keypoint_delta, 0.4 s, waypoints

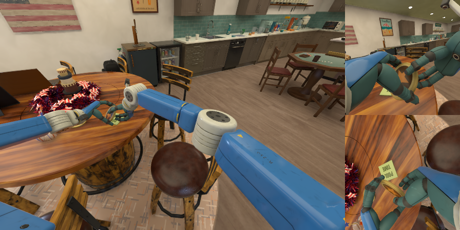R -289 405 509, -94 34 5, 34 87 36, 35, tips 15 22 124, 21 72 126, 4 72 125. L -310 415 528, 61 70 37, 16 35 -92, 93, tips 16 12 123, 21 -96 125, 4 -96 125. Base. Head 3 39. Camera 531, 0 62 78, 100 0 0

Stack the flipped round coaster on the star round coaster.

R505497499501505501498497498t500500500i500500500m500500500 L495504501498494513502504488t499492503i500507501m500503500 B500500500
